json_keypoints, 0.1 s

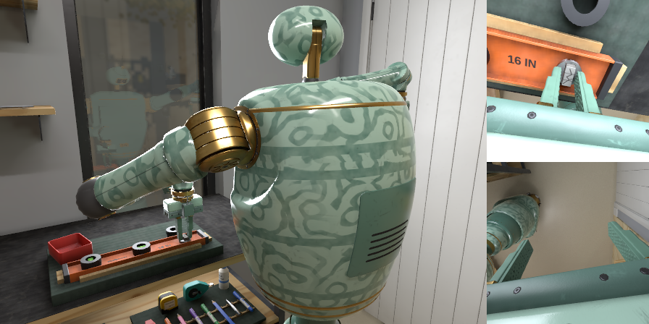R 176 -575 350, 0 0 -100, 0 -100 0, 110. L 407 156 65, 1 0 -100, -3 -100 0, 21. Base. Camera -458 536 500, 80 -56 -21, -57 -82 0
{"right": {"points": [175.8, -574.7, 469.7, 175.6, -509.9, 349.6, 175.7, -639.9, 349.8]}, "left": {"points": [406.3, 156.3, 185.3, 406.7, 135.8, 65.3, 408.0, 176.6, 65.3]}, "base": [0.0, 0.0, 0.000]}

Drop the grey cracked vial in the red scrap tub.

{"left": {"points": [406.1, 155.9, 185.0, 406.8, 141.3, 65.0, 407.7, 171.1, 65.0]}}
